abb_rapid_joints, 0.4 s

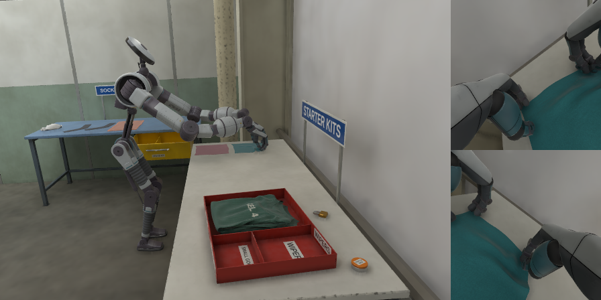R joints 69 14 -45 61 25 -60 26, 938 -78 820, 1 0 -100, 99 11 1, 0, tips 23 57 150, 31 68 154, 6 65 153. L joints 68 16 -41 61 27 -60 22, 944 128 825, 0 0 -100, -100 9 0, 40, tips 21 -28 153, 30 -88 155, 6 -88 155. Torso joints 509. Base. Camera 641 -2421 1539, 1 96 -29, 100 -2 -4
T_ROB_R: MoveAbsJ [69.1,14.2,-45.2,60.7,25.4,-59.6,25.9], vmax, fine, tool0;
T_ROB_R: g_MoveTo 0.0;
T_ROB_R: Set_thumb [22.6,56.6,150.1];
T_ROB_R: Set_index [31.5,67.6,153.9];
T_ROB_R: Set_middle [6.1,64.8,152.7];
T_ROB_L: MoveAbsJ [68.2,16.3,-41.0,60.8,26.6,-60.1,22.1], vmax, fine, tool0;
T_ROB_L: g_MoveTo 40.1;
T_ROB_L: Set_thumb [21.3,-27.7,153.0];
T_ROB_L: Set_index [29.9,-88.4,154.9];
T_ROB_L: Set_middle [5.7,-88.1,154.7];
Set_torso [509.1];
Set_base [0.0,0.0,0.0];

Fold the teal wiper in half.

T_ROB_R: MoveAbsJ [69.1,14.1,-45.2,60.5,25.4,-59.5,25.9], vmax, fine, tool0;
T_ROB_R: Set_thumb [24.5,74.5,142.2];
T_ROB_R: Set_index [29.4,50.9,146.7];
T_ROB_R: Set_middle [6.5,59.9,150.3];
T_ROB_L: MoveAbsJ [68.0,16.1,-41.0,60.2,26.5,-59.5,22.0], vmax, fine, tool0;
T_ROB_L: g_MoveTo 40.5;
T_ROB_L: Set_thumb [21.6,-27.3,153.8];
T_ROB_L: Set_index [30.1,-87.9,155.1];
T_ROB_L: Set_middle [5.7,-88.2,154.7];
